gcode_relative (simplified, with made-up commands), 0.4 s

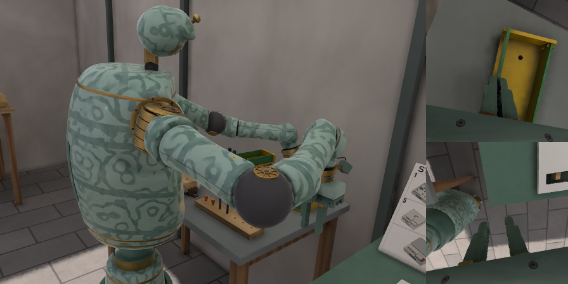R 400 -331 221, 0 0 -100, 50 -86 0, 26. L 644 201 62, 20 -26 -94, -80 -60 0, 3. Base. Camera -17 -999 658, 24 92 -31, 97 -24 4

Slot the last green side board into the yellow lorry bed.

T2 G91 G1 X-0.5 Y0.3 Z-9.1 A0.0 B0.0 C0.0 S0.0
